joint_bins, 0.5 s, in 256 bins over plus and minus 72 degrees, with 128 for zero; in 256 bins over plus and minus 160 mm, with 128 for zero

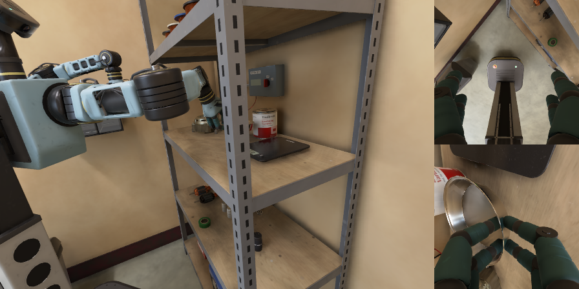R joints 84 105 -78 122 -107 75 49, 421 -500 1032, 43 -24 -87, -76 43 -49, 0, tips 18 -10 130, 19 2 129, -19 2 129, -19 -10 130. L joints 114 14 -88 90 -67 97 -12, 411 -13 1124, 0 0 -100, 0 -100 0, 112, tips 19 66 131, 19 -66 131, -19 -66 131, -19 66 131. Torso joints 699. Camera -318 -749 1212, 89 35 -31, 33 -94 -10

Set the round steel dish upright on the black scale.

130 145 124 108 139 117 96 0 128 128 128 128 128 128 128 128 128 128 128 128 128 128 128 128 128 128 128 255 128 128 128 128 128 128 128 128 128 128 128 128 128
